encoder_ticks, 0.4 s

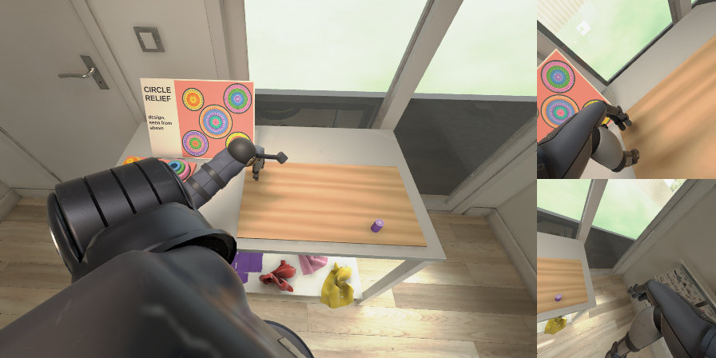R joints 91 35 -64 117 -115 105 -108, 499 -100 450, 0 0 -100, 100 0 0, 96, tips 15 -12 123, 21 106 124, 4 106 125, -13 107 122, -28 104 102. L joints -14 30 17 113 11 -74 39, 413 473 92, 0 -1 -100, -76 -65 0, 40, tips 15 -19 125, 24 -74 125, 6 -74 125, -10 -40 66, -21 -39 60. Torso joints 807. Base. Head 49 52. Camera 99 57 711, 40 47 -79, 76 -66 0
3083,2441,1316,3380,738,3247,823,96,15,-12,123,21,106,124,4,106,125,-13,107,122,-28,104,102,1885,2392,2241,3334,2178,1201,2488,40,15,-19,125,24,-74,125,6,-74,125,-10,-40,66,-21,-39,60,807,0,0,2048,2606,2639

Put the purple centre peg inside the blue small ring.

3082,2441,1316,3380,738,3246,824,96,15,-12,123,21,106,124,4,106,125,-13,107,122,-28,104,102,2021,2390,2083,3283,2186,1212,2423,40,15,-19,125,24,-74,125,6,-74,125,-10,-40,66,-21,-39,60,807,0,0,2048,2606,2639
